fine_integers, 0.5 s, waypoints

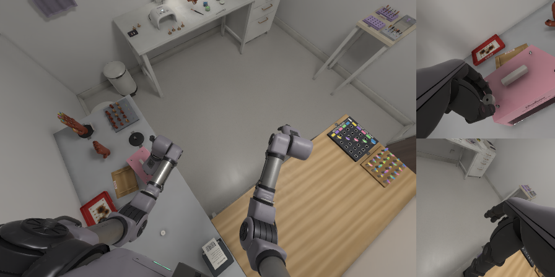R 598 -185 315, 0 0 -100, 100 0 0, 96, tips 15 -12 123, 26 105 124, 5 106 125, -16 106 122, -40 102 103. L 267 358 164, 1 1 -100, 92 -39 1, 16, tips 15 -29 124, 22 -61 125, 5 -59 126, -12 -43 56, -28 -40 51. Base. Camera 212 21 1052, 34 14 -93, 38 -93 0
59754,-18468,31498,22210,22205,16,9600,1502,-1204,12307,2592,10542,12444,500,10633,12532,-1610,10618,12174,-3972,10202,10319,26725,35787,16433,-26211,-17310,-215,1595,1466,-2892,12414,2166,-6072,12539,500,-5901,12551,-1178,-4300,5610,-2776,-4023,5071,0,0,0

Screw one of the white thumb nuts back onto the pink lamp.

59716,-18471,31474,22218,22212,2,9600,1499,-1201,12307,2591,10539,12445,500,10631,12533,-1610,10615,12175,-3972,10200,10320,26845,35644,16047,-25513,-18422,174,115,1586,-4036,12134,2067,-5379,12326,500,-5445,12292,-1159,-4212,5604,-2735,-3951,5128,-21,-64,1
